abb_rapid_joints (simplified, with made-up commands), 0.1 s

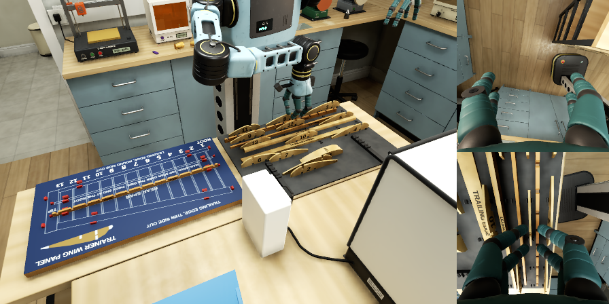R joints 79 35 -94 122 -103 86 100, 348 -67 922, 0 0 -100, -98 21 0, 13, tips 19 -15 131, 19 15 131, -19 14 131, -19 -14 131. L joints 57 115 -46 112 -73 97 -87, 303 507 1110, 0 0 -100, 0 -100 0, 112, tips 19 66 131, 19 -66 131, -19 -66 131, -19 66 131. Torso joints 729. Base. Camera 931 -715 1482, -64 40 -66, 55 83 -3
T_ROB_R: MoveAbsJ [79.0,34.8,-93.9,121.9,-103.2,86.4,99.9], v10, fine, tool0;
T_ROB_R: g_MoveTo 13.3;
T_ROB_R: Set_thumb [18.6,-14.7,131.4];
T_ROB_R: Set_index [18.6,14.8,131.4];
T_ROB_R: Set_middle [-18.6,14.0,130.9];
T_ROB_R: Set_ring [-18.6,-13.9,130.9];
T_ROB_L: MoveAbsJ [56.6,115.0,-46.0,111.5,-72.6,96.9,-87.2], v10, fine, tool0;
T_ROB_L: g_MoveTo 111.7;
T_ROB_L: Set_thumb [18.6,66.1,131.0];
T_ROB_L: Set_index [18.6,-66.2,131.0];
T_ROB_L: Set_middle [-18.6,-66.2,131.0];
T_ROB_L: Set_ring [-18.6,66.2,131.0];
Set_torso [728.9];
Set_base [0.0,0.0,0.0];

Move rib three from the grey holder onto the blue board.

T_ROB_R: MoveAbsJ [78.3,20.7,-93.1,112.6,-103.2,87.4,104.1], v600, fine, tool0;
T_ROB_R: g_MoveTo 12.9;
T_ROB_R: Set_index [18.6,14.7,131.4];
T_ROB_R: Set_middle [-18.6,14.1,130.8];
T_ROB_R: Set_ring [-18.6,-13.5,130.9];
T_ROB_L: MoveAbsJ [56.6,115.0,-46.1,111.5,-72.5,96.9,-87.2], v10, fine, tool0;
Set_base [-0.2,-0.2,0.0];
